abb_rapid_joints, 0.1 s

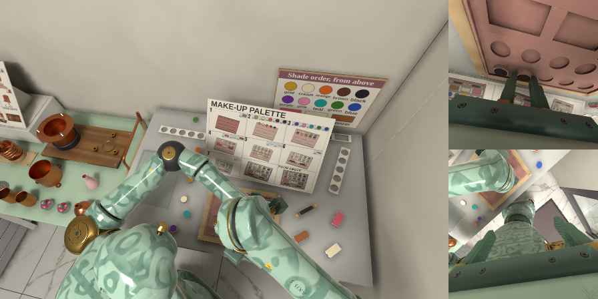R joints 151 34 -78 106 -95 143 -149, 322 -131 326, 0 0 -100, 0 -100 0, 110. L joints 117 -3 -102 92 -141 114 -96, 525 -38 32, 46 24 -86, -45 89 0, 24. Torso joints 209. Base. Camera 228 -190 935, 38 35 -86, 62 -78 -5
T_ROB_R: MoveAbsJ [151.2,33.7,-77.5,106.3,-94.6,143.2,-149.1], vmax, fine, tool0;
T_ROB_R: g_MoveTo 110.0;
T_ROB_L: MoveAbsJ [117.3,-3.1,-102.4,92.2,-141.3,113.6,-95.7], vmax, fine, tool0;
T_ROB_L: g_MoveTo 23.9;
Set_torso [208.9];
Set_base [0.0,0.0,0.0];

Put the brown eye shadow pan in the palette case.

T_ROB_L: MoveAbsJ [117.1,-3.2,-102.6,92.0,-141.5,113.4,-95.6], vmax, fine, tool0;
T_ROB_L: g_MoveTo 33.9;
Set_base [0.3,-0.1,0.0];
